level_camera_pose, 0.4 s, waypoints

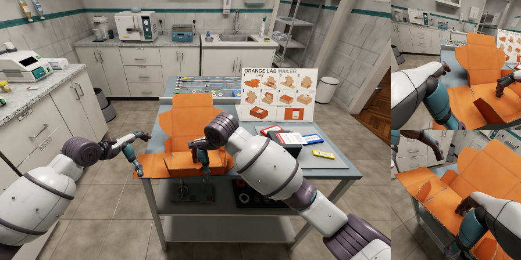R 25 574 487, 1 98 -21, -32 20 93, 96, tips 22 -1 154, 30 114 155, 6 116 153. L -200 548 524, 65 76 5, 7 1 -100, 119, tips 21 45 130, 30 -160 130, 5 -160 131. Base. Head 0 38. Camera 1457, 0 62 79, 100 0 0
R506643372501598479468520593096t500500500i500500500m500500500 L450637381565576505507501400119t500500500i500500500m500500500 B500500500 E500500

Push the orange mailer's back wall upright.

R507645371501597476468523592099t500499500i500502500m500501502 L457643386575566493489502401119
